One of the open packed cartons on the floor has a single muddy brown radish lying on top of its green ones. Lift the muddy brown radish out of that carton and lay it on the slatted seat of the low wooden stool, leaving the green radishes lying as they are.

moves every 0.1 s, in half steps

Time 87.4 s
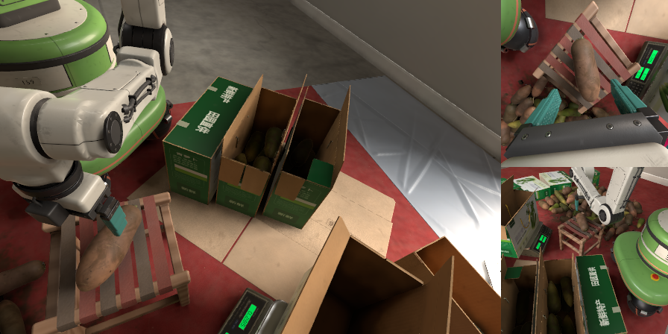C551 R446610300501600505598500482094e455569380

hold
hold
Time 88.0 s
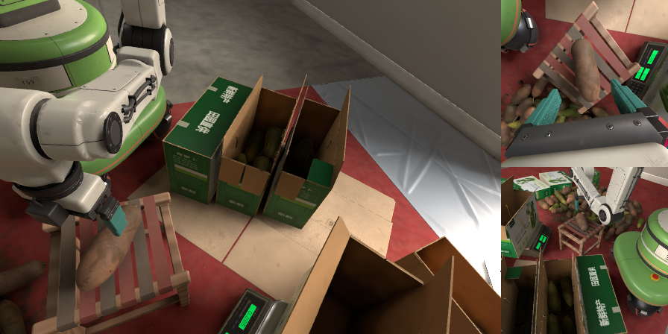C551 R446610300501600505598500482094e455569380

hold
hold
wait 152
done
